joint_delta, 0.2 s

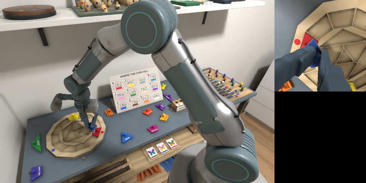R joints -15 35 101 0 44 62, 574 144 893, 1 1 -100, 74 67 2, 11. Torso joints 145. Base. Camera 68 364 1467, 53 -61 -59, -75 -66 1

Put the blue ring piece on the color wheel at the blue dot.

R458535433507530507497 B500500500
